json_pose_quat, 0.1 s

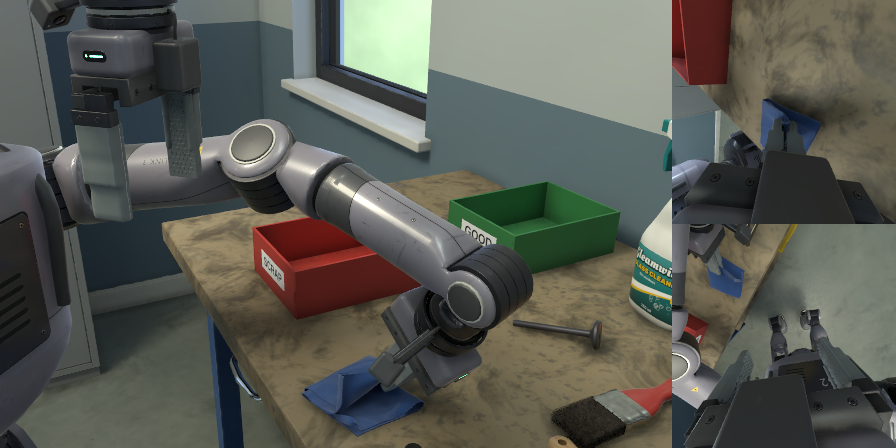R 337 56 304, 0 0 -100, 0 -100 0, 94. L 503 227 38, -49 36 -80, 65 -46 -60, 8. Camera 644 -379 485, -30 87 -39, 95 32 0
{"right": {"position": [0.337, 0.056, 0.304], "rotation": [0.000, 1.000, 0.000, -0.001], "gripper": 0.094}, "left": {"position": [0.503, 0.227, 0.038], "rotation": [0.286, -0.843, -0.433, 0.141], "gripper": 0.008}}

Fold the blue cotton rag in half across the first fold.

{"right": {"position": [0.337, 0.056, 0.305]}, "left": {"position": [0.503, 0.226, 0.035], "rotation": [0.300, -0.840, -0.427, 0.146]}}
